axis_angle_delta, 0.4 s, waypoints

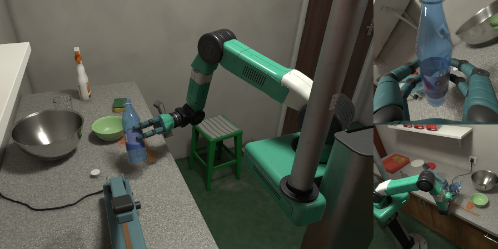R 413 465 137, -26 96 -1, 77 20 -61, 55, tips 18 -37 146, 18 34 146, -18 34 146, -18 -36 146. Camera -466 581 710, 80 -28 -52, -33 -94 0

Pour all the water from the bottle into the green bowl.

position: 6.9 5.2 -1.4; rotation: -0.48 0.70 -0.53 15.4; gripper: 4.0; thumb: 0.0 1.6 -0.3; index: 0.0 -2.4 -0.6; middle: 0.0 -2.4 -0.6; ring: 0.0 2.5 -0.6
